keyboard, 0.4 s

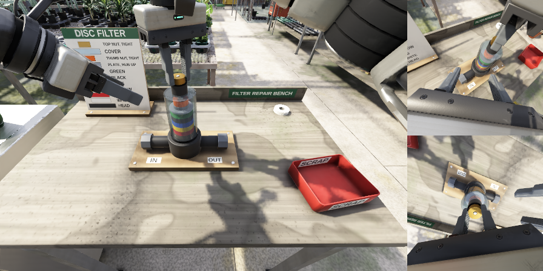R -54 154 344, 0 100 0, -83 0 -56, 27. L -154 165 300, 49 71 50, 71 0 -70, 65. Base. Head 0 43. Camera 390, 0 69 73, 100 0 0

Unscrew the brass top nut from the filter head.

R> f5 q1 x10
